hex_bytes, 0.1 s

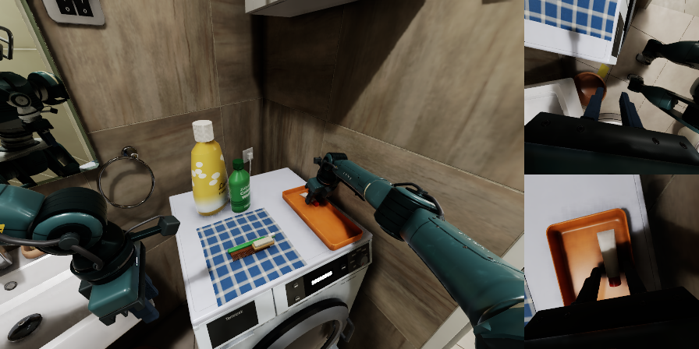R 201 497 653, -16 94 30, 90 1 44, 41. L -194 373 196, 12 99 7, 43 1 -90, 30. Base. Camera 1371, 0 51 86, 100 0 0

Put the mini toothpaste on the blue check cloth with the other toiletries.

8018007FA800800800A79800800800800800800BA2800800800
